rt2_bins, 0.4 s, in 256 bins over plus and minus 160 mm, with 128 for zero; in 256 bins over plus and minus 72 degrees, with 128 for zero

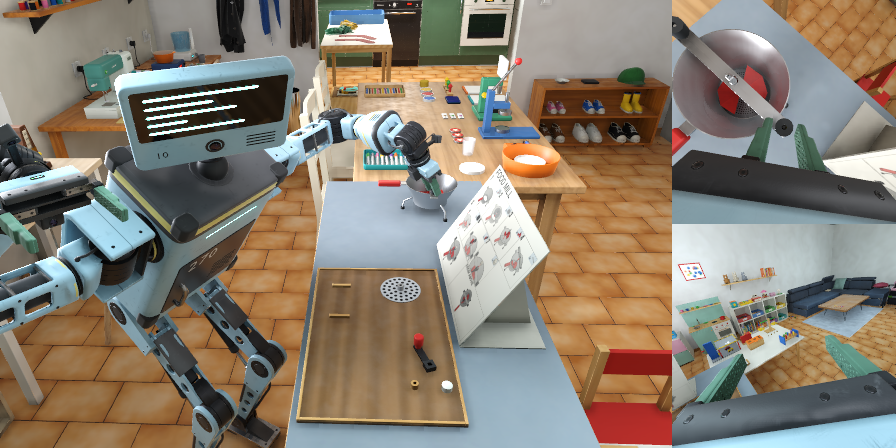R 340 -418 492, 98 -13 -17, -12 -99 9, 110. L 436 601 127, 24 39 -89, 85 -52 0, 32. Base. Camera 941 -700 823, -48 71 -51, 84 54 -3

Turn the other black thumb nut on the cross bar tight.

0 128 128 128 128 128 128 0 129 130 127 111 138 127 181 128 128 128
